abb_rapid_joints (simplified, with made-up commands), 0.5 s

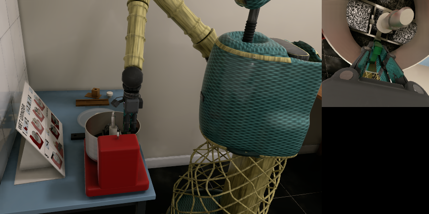R joints 133 7 48 122 -62 -44 -101, 528 83 185, 1 0 -100, 13 -99 0, 18. Torso joints 609. Base. Camera 563 1140 861, -14 -87 -47, -99 10 9
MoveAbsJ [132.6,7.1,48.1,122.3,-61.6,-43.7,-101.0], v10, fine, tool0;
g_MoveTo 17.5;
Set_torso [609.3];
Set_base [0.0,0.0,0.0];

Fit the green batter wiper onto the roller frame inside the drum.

MoveAbsJ [131.5,5.8,46.7,122.2,-63.2,-41.7,-99.8], v40, fine, tool0;
g_MoveTo 0.0;
